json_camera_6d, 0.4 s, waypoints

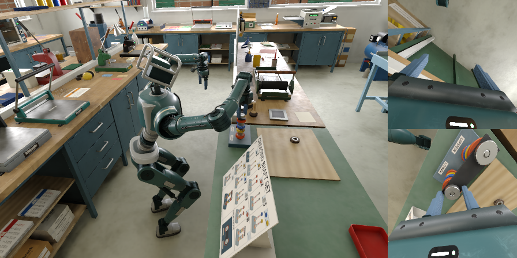R 266 -83 1253, 5 84 54, 76 -38 53, 45. L 69 -333 1714, 4 84 54, -31 -50 81, 110. Base. Camera 807, -4 -84 -54
{"right": {"position": [0.266, -0.083, 1.253], "rotation": [-0.647, -0.385, 0.658, 0.761, -0.378, 0.527], "gripper": 0.045}, "left": {"position": [0.069, -0.333, 1.714], "rotation": [-0.949, 0.200, -0.242, -0.312, -0.501, 0.807], "gripper": 0.110}, "base": [0.000, 0.000, 0.000]}

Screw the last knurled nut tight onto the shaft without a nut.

{"right": {"position": [0.266, -0.083, 1.253], "rotation": [-0.998, 0.061, -0.016, -0.047, -0.542, 0.839], "gripper": 0.045}, "left": {"position": [0.069, -0.333, 1.714], "rotation": [-0.949, 0.200, -0.243, -0.312, -0.502, 0.807], "gripper": 0.110}, "base": [0.000, 0.000, 0.000]}
